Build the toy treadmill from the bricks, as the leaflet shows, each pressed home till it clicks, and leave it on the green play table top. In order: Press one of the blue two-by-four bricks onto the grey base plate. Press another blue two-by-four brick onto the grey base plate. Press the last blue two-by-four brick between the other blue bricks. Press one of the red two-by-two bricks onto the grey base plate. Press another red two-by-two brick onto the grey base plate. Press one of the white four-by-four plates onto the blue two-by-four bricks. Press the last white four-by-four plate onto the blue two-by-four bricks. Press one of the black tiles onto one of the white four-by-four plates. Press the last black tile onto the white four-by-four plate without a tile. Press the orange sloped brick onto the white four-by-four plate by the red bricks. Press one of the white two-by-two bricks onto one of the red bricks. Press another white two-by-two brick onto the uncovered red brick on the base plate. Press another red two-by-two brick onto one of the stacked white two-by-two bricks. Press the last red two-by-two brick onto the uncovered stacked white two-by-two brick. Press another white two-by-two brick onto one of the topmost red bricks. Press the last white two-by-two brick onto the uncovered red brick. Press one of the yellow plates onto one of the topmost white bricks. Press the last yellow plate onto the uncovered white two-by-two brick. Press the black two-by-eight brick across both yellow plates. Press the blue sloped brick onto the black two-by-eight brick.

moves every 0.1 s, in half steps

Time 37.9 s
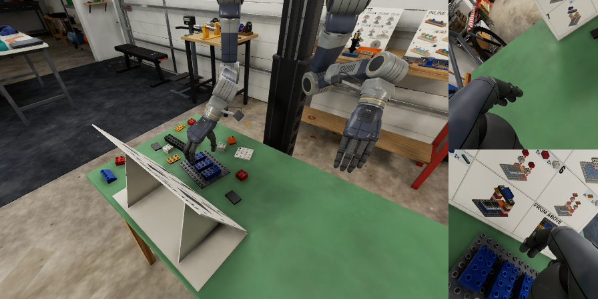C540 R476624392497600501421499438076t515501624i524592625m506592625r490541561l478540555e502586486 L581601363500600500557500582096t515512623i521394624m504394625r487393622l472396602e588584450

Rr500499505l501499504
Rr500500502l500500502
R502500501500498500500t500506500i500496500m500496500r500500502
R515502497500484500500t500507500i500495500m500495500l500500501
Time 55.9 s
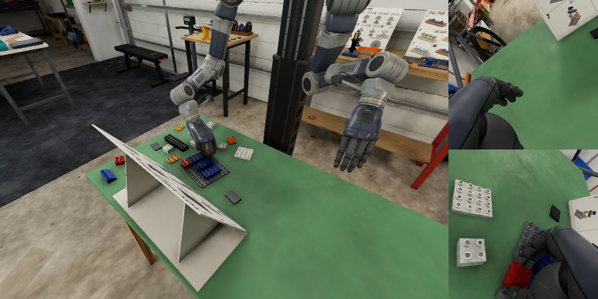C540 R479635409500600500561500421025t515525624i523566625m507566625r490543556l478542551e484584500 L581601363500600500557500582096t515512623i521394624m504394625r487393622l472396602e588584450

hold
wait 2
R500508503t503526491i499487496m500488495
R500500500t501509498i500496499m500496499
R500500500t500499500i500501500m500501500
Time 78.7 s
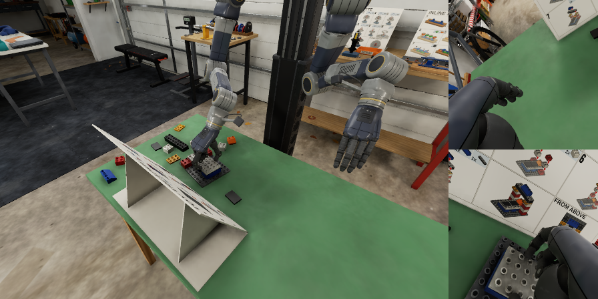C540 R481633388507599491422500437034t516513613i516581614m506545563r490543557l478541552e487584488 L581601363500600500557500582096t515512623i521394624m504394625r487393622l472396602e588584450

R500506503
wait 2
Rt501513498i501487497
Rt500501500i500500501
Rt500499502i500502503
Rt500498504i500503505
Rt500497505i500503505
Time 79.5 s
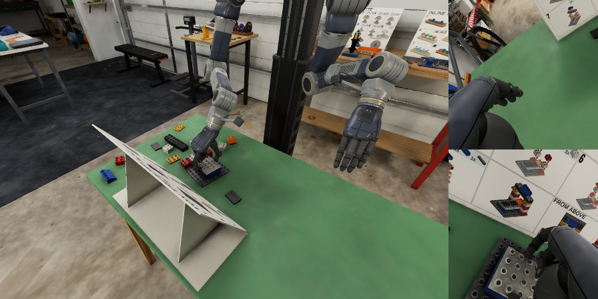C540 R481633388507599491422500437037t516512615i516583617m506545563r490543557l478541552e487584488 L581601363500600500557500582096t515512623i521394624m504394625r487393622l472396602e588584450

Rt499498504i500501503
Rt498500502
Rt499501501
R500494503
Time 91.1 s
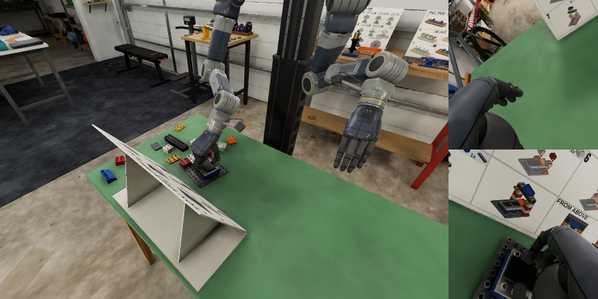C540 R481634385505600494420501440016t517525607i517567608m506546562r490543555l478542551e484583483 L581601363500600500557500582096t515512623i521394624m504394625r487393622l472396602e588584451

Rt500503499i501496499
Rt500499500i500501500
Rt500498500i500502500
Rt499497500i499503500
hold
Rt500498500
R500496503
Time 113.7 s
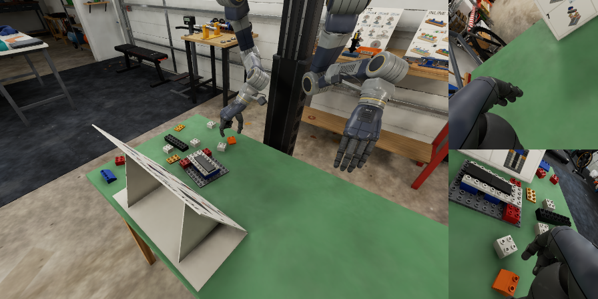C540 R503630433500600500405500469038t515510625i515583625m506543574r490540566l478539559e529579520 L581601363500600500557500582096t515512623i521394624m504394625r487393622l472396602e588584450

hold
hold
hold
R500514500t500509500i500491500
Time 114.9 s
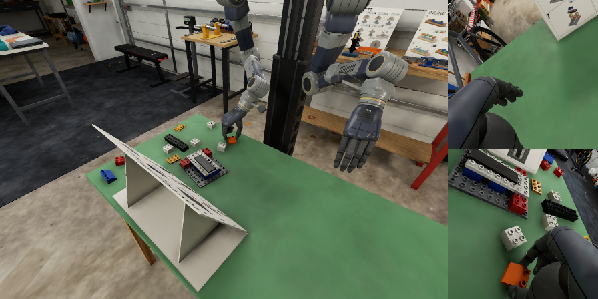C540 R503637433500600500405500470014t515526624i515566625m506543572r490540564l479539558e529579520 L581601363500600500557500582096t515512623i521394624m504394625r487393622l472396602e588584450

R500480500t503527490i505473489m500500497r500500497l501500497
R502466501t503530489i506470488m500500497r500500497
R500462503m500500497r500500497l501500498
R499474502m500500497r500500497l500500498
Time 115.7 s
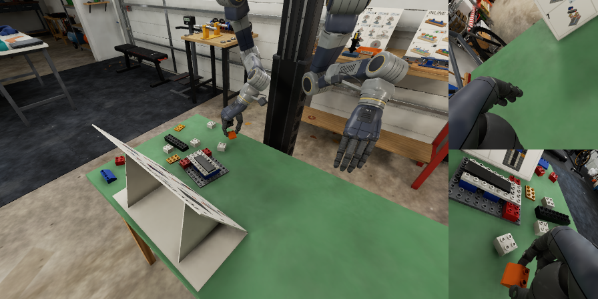C540 R503629433500600500405500470014t514526624i516566625m506544564r491541558l479540552e529579520 L581601363500600500557500582096t515512623i521394624m504394625r487393622l472396602e588584450

Rt504526492i503473490m500501498r499501499l500501499
R489490494500498500500t503525492i504474491r499501499
R472476480500494500500t503524492i504475491m500501499l500501499
R449468458500490500500
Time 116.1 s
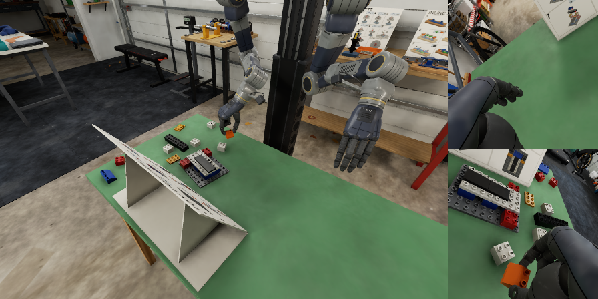C540 R499626429500600500406500467014t515526624i516566625m506545563r490541557l478541551e527580518 L581601363500600500557500582096t515512623i521394624m504394625r487393622l472396602e588584450

R424470438500484500500t503523493i504477492r500501499
R406476425499480502500t502522493
R401482422500476503500t503523493i503476491r500502499
R409490428500478503500
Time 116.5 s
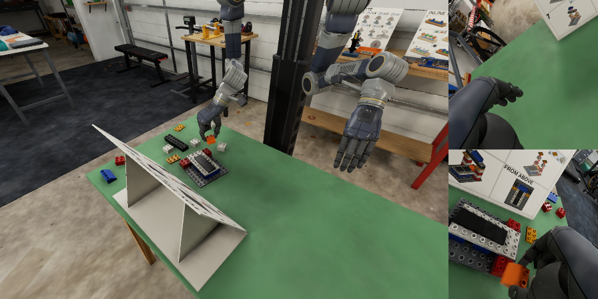C540 R479621413498600501412498453015t515526624i517566626m506545563r490543556l478541551e509586504 L581601363500600500557500582096t515512623i521394624m504394625r487393622l472396602e588584450

R420500437499484502500
R440510453498488499500t503524492i501475490
R464520471498492499500t503527491i501473489
R483520486t504527491
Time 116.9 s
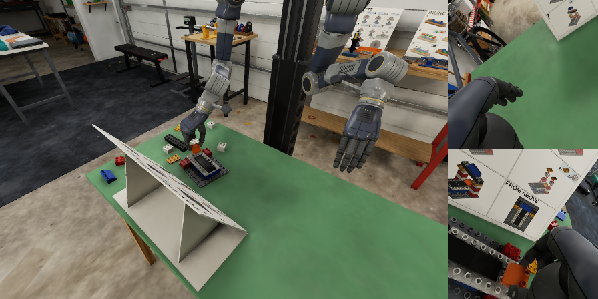C540 R468625404498600501416499446014t515526624i515566625m506545563r490543556l478541551e494586496 L581601363500600500557500582096t515512623i521394624m504394625r487393622l472396602e588584451

R494510495i505474490
R499502502499500502500t503525492i505475491
hold
R502498501
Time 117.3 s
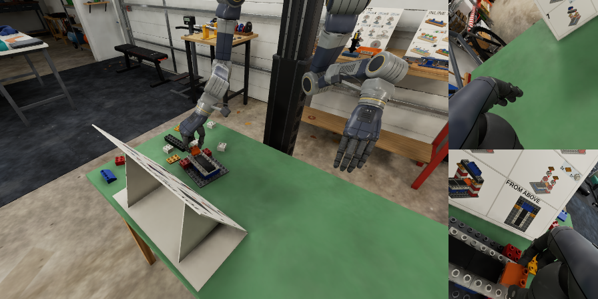C540 R467626403498600500416498446015t516526624i518566626m506545563r490543556l478541551e493586496 L581601363500600500557500582096t515512623i521394624m504394625r487393622l472396602e588584451

R502500501500494500500
R500508503500484500500t503527491i502473489
R500512503500484500500
R500510503500492500500t504529490i498471488
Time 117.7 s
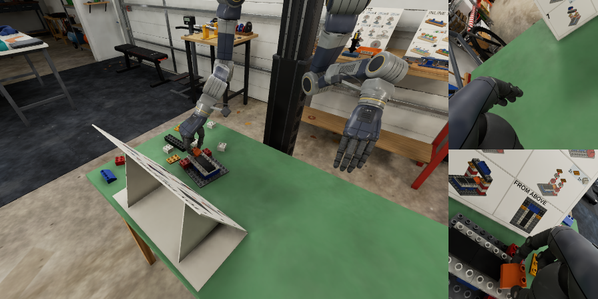C540 R467627403498600500421498439013t512527624i528564625m506545563r490543556l478541551e496586498 L581601363500600500557500582096t515512623i521394624m504394625r487393622l472396602e588584451

R502506501t509533487i493468484
R503502500t513534486i495466483
R501502498t514534486i500466484
Rt511533488i503470487
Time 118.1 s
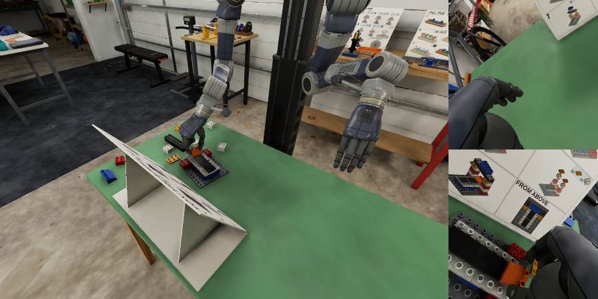C540 R467628403498600500421498439015t517525625i515565625m506545563r490543556l478541551e496586498 L581601363500600500557500582096t515512623i521394624m504394625r487393622l472396602e588584450

Rt505528490i505475491
Rt500523493i504479493
Rt498520494i502481494
R503502500500492500500t498519495
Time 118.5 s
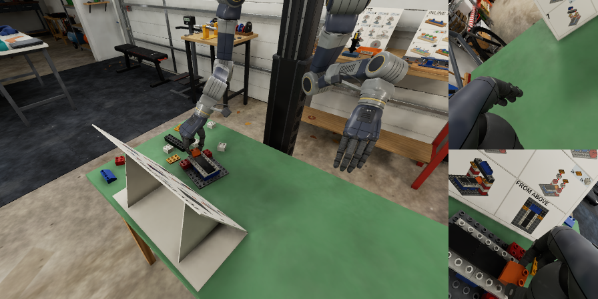C540 R467628403498600500422498438015t520526624i515566625m506545563r490543556l478541551e495586498 L581601363500600500557500582096t515512623i521394624m504394625r487393622l472396602e588584450

R503502497500478500500i502482494
R501500498500476500500t500518495
R500500500500486500500t500521494i503481494
Rt500524492i503478492
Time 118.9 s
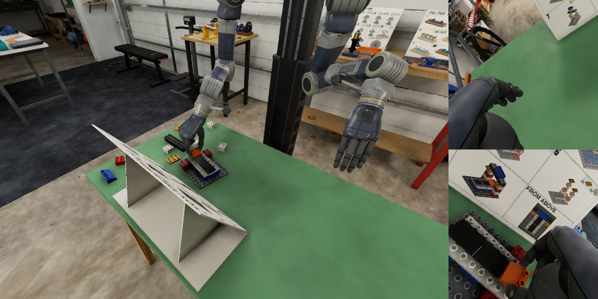C540 R467628402498600500430499428015t519525625i515566625m506545563r490543556l478541551e497587499 L581601363500600500557500582096t515512623i521394624m504394625r487393622l472396602e588584450

Rt500526491i504476491
hold
R502500501500504500500t501533487i506468486
R500500500500508500500t501534486i507467485
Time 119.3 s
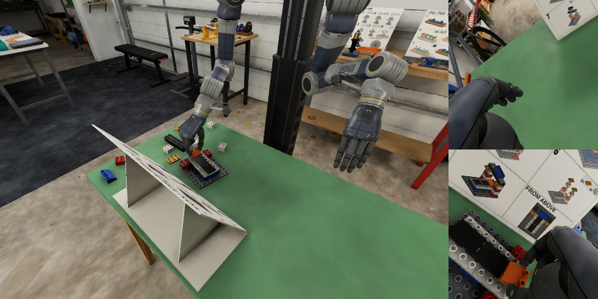C540 R467628402498600500429499430014t518526624i515566625m506545563r490543556l478541551e497587499 L581601363500600500557500582096t515512623i521394624m504394625r487393622l472396602e588584450

R500502500500508500500t501535486
R500506500i506466484
R502510501
R502514504
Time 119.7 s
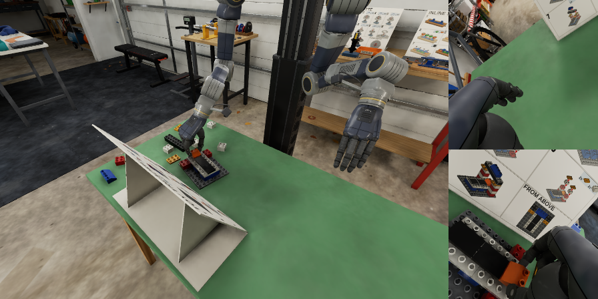C540 R467628402498600500427498432014t519526624i516566625m506545563r490543556l478541551e496586498 L581601363500600500557500582096t515512623i521394624m504394625r487393622l472396602e588584450

R503518505501500498500t500534486
R503520505
R503522505
R503520505503498497500
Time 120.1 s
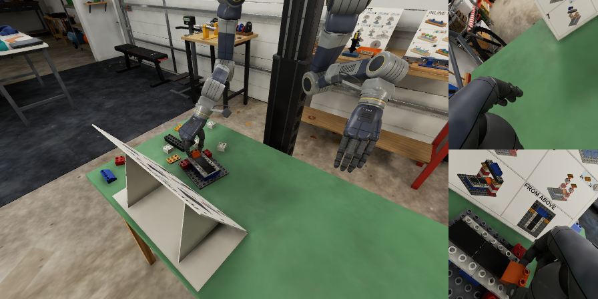C540 R467629402498600500427498432014t519527624i516566625m506545563r490543556l478541551e496586498 L581601363500600500557500582096t515512623i521394624m504394625r487393622l472396602e588584451

hold
R503520505
hold
R502514504503500500500t500518495i502481494
R502504501t501500500i500499500
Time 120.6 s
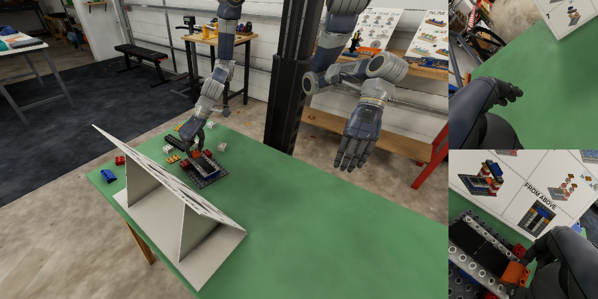C540 R467629402498600500427499432014t519526624i516566625m506545563r490543556l478541551e496586498 L581601363500600500557500582096t515512623i521394624m504394625r487393622l472396602e588584451

R502498501500500500500t500498500i500501500
Rt500498500i501502500
R502488501t500497500i501503500
R502466501t499493500i500507500m500499503r500499502l500499501
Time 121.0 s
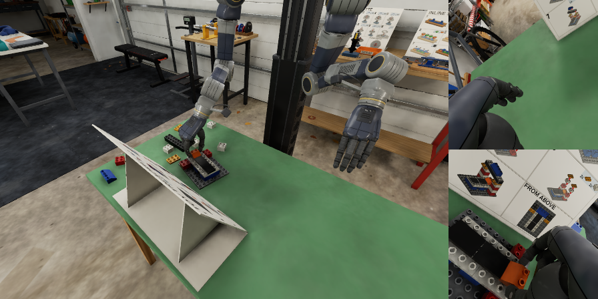C540 R467628402498600500427499432019t519523624i516570626m506545563r490543556l478541551e496587498 L581601363500600500557500582096t515512623i521394624m504394625r487393622l472396602e588584450

R502450501t497494500m500499507r500496504l500498505e479496493
R499448502i499504500m500498507r500499505
R499460502t498499500m500500506r500499503
R502480501m500500505r500501504l501500502
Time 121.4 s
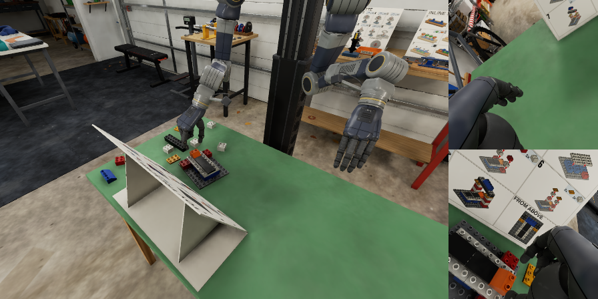C540 R467618402498600500427499432027t516517624i516576626m506543570r490541561l478539555e492586497 L581601363500600500557500582096t515512623i521394624m504394625r487393622l472396602e588584451

Rt499501500
Rr500500503l501500502
Rr500500502l500500502
Rt500499500i500502500m500500501
Rt500493501i501509501m499501512
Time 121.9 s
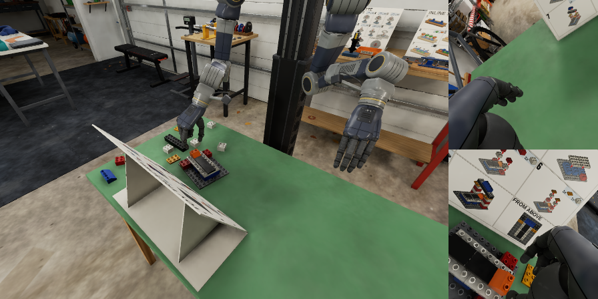C540 R468618402498600500427499432026t515518624i515576626m506543574r490541565l478539558e492586496 L581601363500600500557500582096t515512623i521394624m504394625r487393622l472396602e588584451

Rt499482501i504520501m498510532
Rt500477500i506522500m499538546r500499501
Rt500478498i506519498m501559536l501500501
Ri505510498m502543516
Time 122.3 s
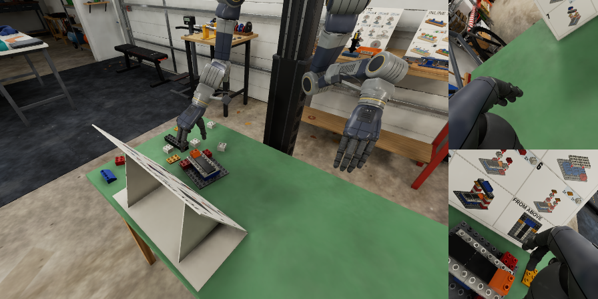C540 R468618402498600500427499432081t515494625i521601626m505580624r490541566l479539559e492586496 L581601363500600500557500582096t515512623i521394624m504394625r487393622l472396602e588584451

Rm502525501
Rm500510499
Ri500501500
R492502506500490500500t500507501i500490501m500489500
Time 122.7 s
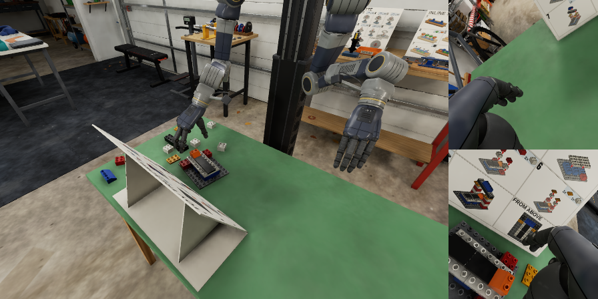C540 R468618402498600500427499432096t515488623i524606624m506605625r490540566l479539559e492586496 L581601363500600500557500582096t515512623i521394624m504394625r487393622l472396602e588584451

R477508515500476500500t500511501i500486501m500488500
R465514523500458500500t500514501i500488500m500488500
R460516527500442500500t500512500i500490500m500489500
R457514527500434500500t500510500i500495500m500495500
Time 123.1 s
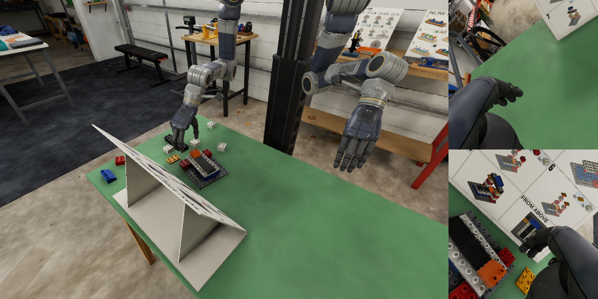C540 R461620406499600500450500413071t515503625i524589626m506589625r490540566l479539559e499587500 L581601363500600500557500582096t515512623i521394624m504394625r487393622l472396602e588584451

R458512525500432500500t500505500i500495500m500495500
R461510522498430499500t500504500i500499500
R464510522498430499500t500513499i499494500m500492499r500500498l500500498e429490504
R467512522500430500500t500504500i500497500m500498500r500499500l500499500e415482506
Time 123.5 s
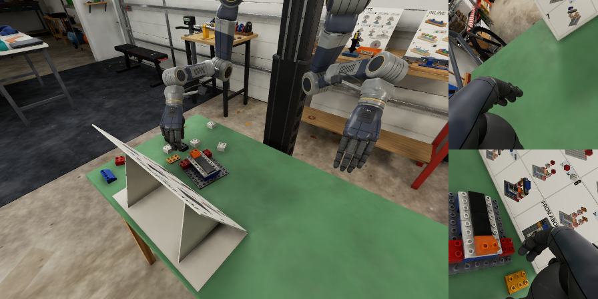C540 R452623410499600499499499400056t515512624i524584626m506583625r490540565l479539559e490585501 L581601363500600500557500582096t515512623i521394624m504394625r487393622l472396602e588584450

R468512523500430500500t500497500i500500499m500501500r500500501l500500501
R467512525501430498500i500502500
R464514525501430498500
R464514522500436500500
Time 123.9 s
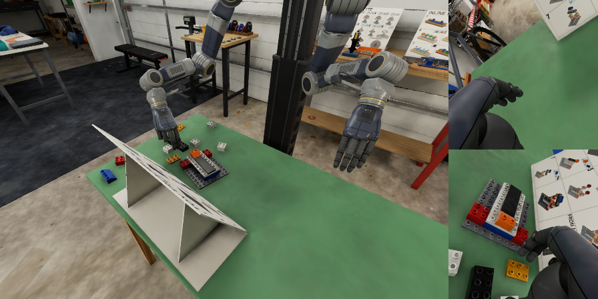C540 R445626415500600500550500413059t515510624i524584625m506584625r490540566l479539560e471579500 L581601363500600500557500582096t515512623i521394624m504394625r487393622l472396602e588584451

R465514520500444500500
R470514517500454500500
R477514515500466500500
R487512510500480500500
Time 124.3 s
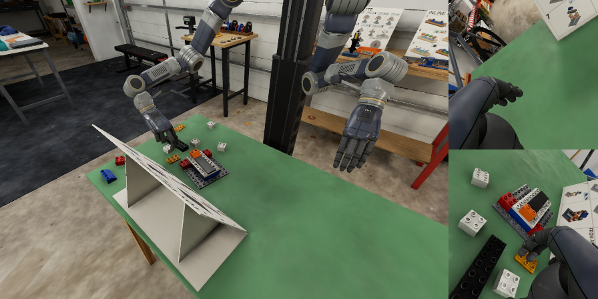C540 R438629419500600500575500434059t515510624i523584626m506584625r490540566l479539560e459572494 L581601363500600500557500582096t515512623i521394624m504394625r487393622l472396602e588584451

hold
R500500503
hold
hold
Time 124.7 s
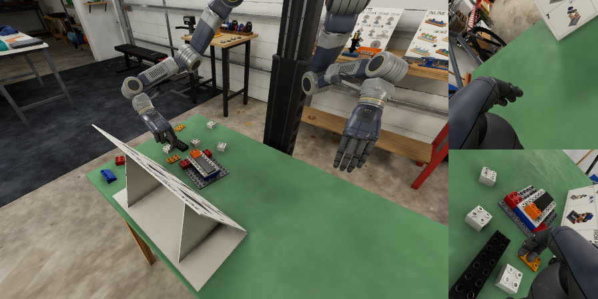C540 R437631420500600500579500439059t515510624i523584626m506584625r490540566l479539560e458571493 L581601363500600500557500582096t515512623i521394624m504394625r487393622l472396602e588584451

R503514503t500509500i500492500m500492500
R505528504t500513500i500489500m500488500
R503528503t500512500i500488500m500488500
R502520501t500510500i500488500m500488500
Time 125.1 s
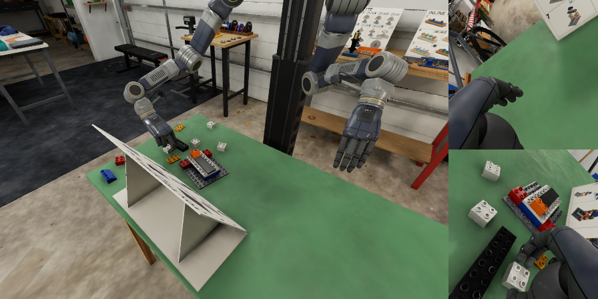C540 R437636420500600500579500438034t515522625i523572626m506571625r490540566l479539560e459572493 L581601363500600500557500582096t515512623i521394624m504394625r487393622l472396602e588584451

Rt500509500i500494500m500495500
Rt500503500i500494500m500495500
R502500501t500506498i500496499m500497499r500500499l500500499
R502500501t502519494i499489497m500491496r500500497l500500498
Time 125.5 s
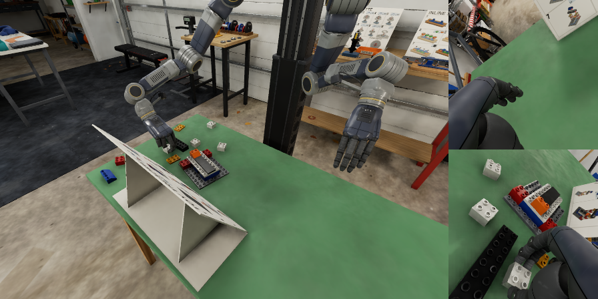C540 R437636420500600500579500438028t515524625i524567626m506567625r490540566l479539559e459572492 L581601363500600500557500582096t515512623i521394624m504394625r487393622l472396602e588584451

R502490501t503531489i498485495m499486494l501500497
R502478501t504533488i498484495m499485494r500500497
R502466501t504532487i498483494m499485494r500500497l501501497
R502462501r500500497e491494511
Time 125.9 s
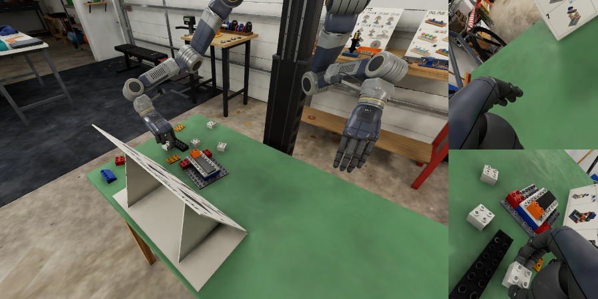C540 R437631420500600500579500438025t515526624i524567626m506567625r490540562l479540556e459572493 L581601363500600500557500582096t515512623i521394624m504394625r487393622l472396602e588584451

R502474501t503530488i497484494m500486494r500500497l500500498
R502490501t503529489i497485495r500500497l500500498
Rt503528490i498485495m500487495l500500498
Rt503527491r500501497l500501498
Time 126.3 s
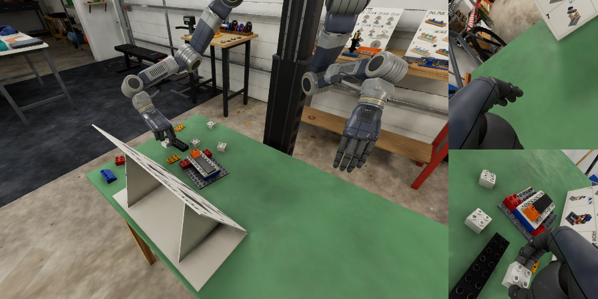C540 R437629420500600500579500438026t515526624i524567625m507567625r490540559l479540553e458571494 L581601363500600500557500582096t515512623i521394624m504394625r487393622l472396602e588584451

R504496498500502500500t503526492i499486496m499488496l500501498
R516484484500506500500t503525492i498487496
R532474464500510500500t503524492m499489495r499501499l500501499
R555476436498518499500t503523493i498488497m500489496
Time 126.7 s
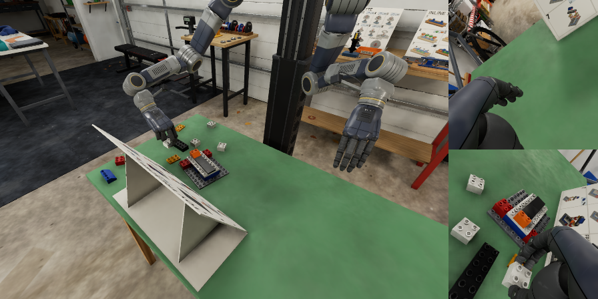C540 R440626416500600500576500435026t515526624i524567625m506567625r490541557l478541551e459572494 L581601363500600500557500582096t515512623i521394624m504394625r487393622l472396602e588584451

R571484416498526499500t503524492i498487496r500502499
R571492416500526500500t503527491i498486496m499488495
R561500429500522500500
R543506447498514499500
